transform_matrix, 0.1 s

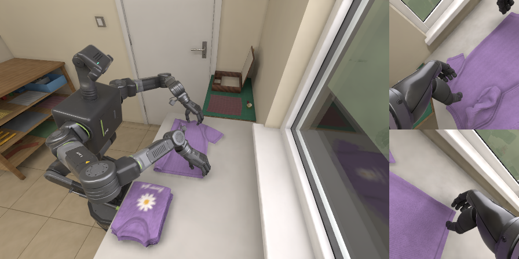R 604 -114 45, 0 0 -100, 100 -1 0, 41, tips 15 19 125, 21 75 125, 4 75 126, -13 76 121, -27 78 109. L 527 193 78, 1 0 -100, -98 20 -1, 44, tips 15 -17 124, 21 -76 125, 4 -77 125, -13 -77 122, -28 -78 109. Base. Camera 666 -626 749, -12 74 -66, 99 16 1
right matrix: 0.008 1.000 -0.005 0.604 1.000 -0.008 -0.001 -0.114 -0.001 -0.005 -1.000 0.045; gripper: 0.041; thumb: 0.015 0.019 0.125; index: 0.021 0.075 0.125; middle: 0.004 0.075 0.126; ring: -0.013 0.076 0.121; little: -0.027 0.078 0.109
left matrix: -0.202 -0.979 0.010 0.527 -0.979 0.202 -0.004 0.193 0.002 -0.010 -1.000 0.078; gripper: 0.044; thumb: 0.015 -0.017 0.124; index: 0.021 -0.076 0.125; middle: 0.004 -0.077 0.125; ring: -0.013 -0.077 0.122; little: -0.028 -0.078 0.109
base: 0.000 0.000 0.000

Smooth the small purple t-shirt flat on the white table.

right matrix: 0.008 1.000 -0.004 0.604 1.000 -0.008 -0.001 -0.114 -0.001 -0.004 -1.000 0.046; thumb: 0.015 0.018 0.125; index: 0.021 0.075 0.126
left matrix: -0.229 -0.973 0.001 0.496 -0.973 0.229 -0.003 0.195 0.003 -0.001 -1.000 0.078; ring: -0.013 -0.076 0.122; little: -0.028 -0.077 0.109
base: 0.000 0.000 0.001
